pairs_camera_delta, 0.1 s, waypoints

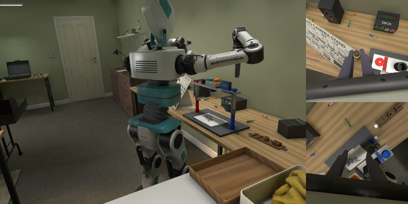R 549 -177 1266, 6 95 29, -45 29 -85, 54. L 306 -265 1575, 44 67 60, 70 16 -69, 18. Base. Camera 576, -7 -95 -29

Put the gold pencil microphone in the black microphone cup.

R: position x=+0 y=+0 z=+0 rotation rx=+0.0 ry=-0.3 rz=-0.3 | L: position x=+42 y=+24 z=-88 rotation rx=+0.7 ry=+4.1 rz=+0.2 grip=-18
